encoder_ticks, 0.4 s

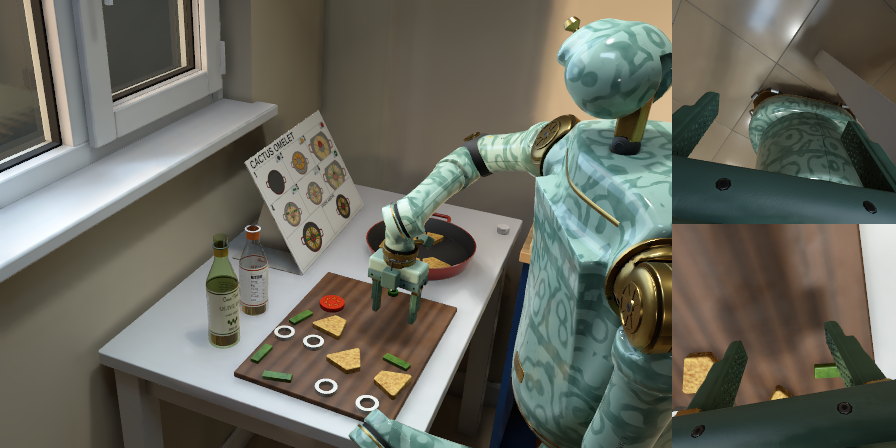R joints 41 65 -63 126 88 -100 27, 335 -290 836, 1 -1 -100, -88 47 -1, 70. L joints 7 -2 -12 97 40 -122 53, 377 165 710, 0 0 -100, 0 -100 0, 110. Torso joints 337. Base. Camera 442 931 1662, 1 -89 -46, -100 -4 4
2516,2791,1330,3486,3051,915,2352,70,2130,2022,1915,3157,2499,663,2655,110,337,0,0,2048

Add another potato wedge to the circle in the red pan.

2577,2584,1252,3459,3062,768,2582,70,2130,2022,1915,3158,2499,663,2654,110,337,0,0,2048
